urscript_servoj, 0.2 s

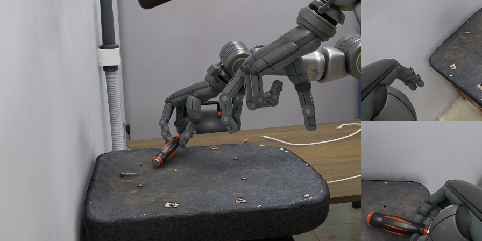R joints 69 -7 35 -13 -58 56, 921 43 283, 19 27 -94, 93 -36 8, 17, tips 18 39 148, 28 73 149, 7 73 149, -11 49 68, -26 49 62. L joints 40 53 100 50 -98 19, 686 480 434, 0 0 -100, -100 0 0, 106, tips 18 8 148, 28 -115 150, 8 -119 149, -12 -47 79, -26 -46 71. Torso joints 480. Camera 677 1450 672, 16 -96 -23, -99 -15 -4
servoj([1.2108, -0.1303, 0.6063, -0.2231, -1.0111, 0.9688]) # right
rq_move(218) # right
set_thumb([0.018, 0.039, 0.148]) # right
set_index([0.028, 0.073, 0.149]) # right
set_middle([0.007, 0.073, 0.149]) # right
set_ring([-0.011, 0.049, 0.068]) # right
set_little([-0.026, 0.049, 0.062]) # right
servoj([0.6967, 0.9265, 1.7540, 0.8711, -1.7146, 0.3284]) # left
rq_move(17) # left
set_thumb([0.018, 0.008, 0.148]) # left
set_index([0.028, -0.115, 0.150]) # left
set_middle([0.008, -0.119, 0.149]) # left
set_ring([-0.012, -0.047, 0.079]) # left
set_little([-0.026, -0.046, 0.071]) # left
set_torso([0.480])

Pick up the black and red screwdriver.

servoj([1.1802, -0.1036, 0.8207, -0.1217, -1.1409, 0.9229]) # right
rq_move(253) # right
set_thumb([0.020, 0.055, 0.142]) # right
set_index([0.027, 0.065, 0.147]) # right
set_middle([0.007, 0.065, 0.146]) # right
set_ring([-0.012, 0.050, 0.067]) # right
set_little([-0.026, 0.050, 0.061]) # right
servoj([0.7743, 0.8037, 1.7658, 0.7328, -1.8089, 0.3285]) # left
rq_move(58) # left
set_thumb([0.018, -0.004, 0.148]) # left
set_index([0.028, -0.105, 0.149]) # left
set_middle([0.008, -0.108, 0.149]) # left
set_ring([-0.012, -0.048, 0.080]) # left
set_little([-0.025, -0.047, 0.071]) # left
